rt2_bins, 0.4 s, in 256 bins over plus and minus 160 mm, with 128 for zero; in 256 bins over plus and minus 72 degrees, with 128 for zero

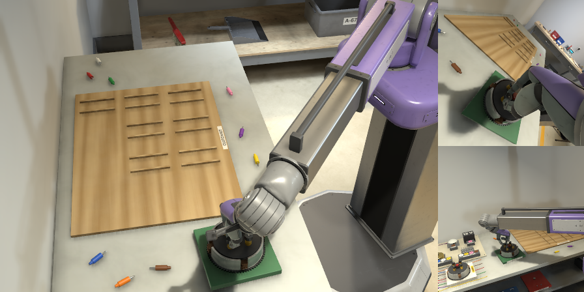R 664 290 948, 1 1 -100, -17 -99 -1, 0, tips 16 36 121, 16 62 122, 7 33 70, -8 29 65, -17 31 56. Base. Camera 997 916 1847, -32 -67 -67, -90 43 0

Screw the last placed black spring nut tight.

0 128 128 128 127 128 123 255 127 125 130 127 130 129 128 128 128 128 128 128 128 128 128 128 128 128
